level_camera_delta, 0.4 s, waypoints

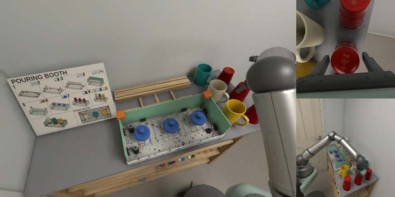R 525 581 534, -13 97 21, 85 0 53, 84. Base. Camera 682, -1 78 62, 100 1 0

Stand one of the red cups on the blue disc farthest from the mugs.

R500499500500501499482 B500500500
